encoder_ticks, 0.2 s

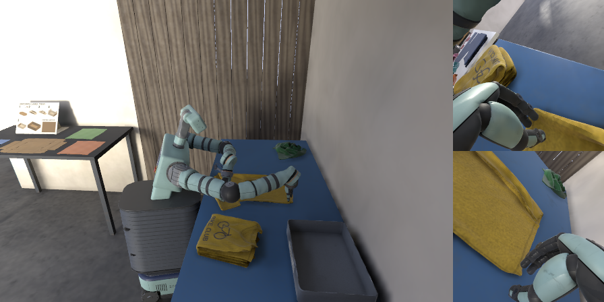R joints 94 73 -62 64 141 -86 -28, 672 -345 61, 3 -5 -100, 46 89 -4, 26, tips 13 20 104, 18 59 105, 4 59 105. L joints 109 1 -60 81 112 -83 12, 337 -271 47, 3 7 -100, 39 92 7, 14, tips 13 -26 105, 18 -53 105, 3 -53 106. Torso joints 91. Base. Camera 203 -1405 848, 13 90 -42, 99 -15 -2
3119,2875,1345,2776,3650,1073,1728,26,13,20,104,18,59,105,4,59,105,3293,2054,1360,2971,3325,1100,2179,14,13,-26,105,18,-53,105,3,-53,106,91,0,0,2048

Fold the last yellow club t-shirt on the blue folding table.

3122,2871,1343,2774,3648,1071,1731,26,13,20,104,18,59,105,4,59,105,3291,2058,1361,2975,3325,1100,2178,13,13,-26,105,18,-53,106,3,-53,106,91,0,0,2048
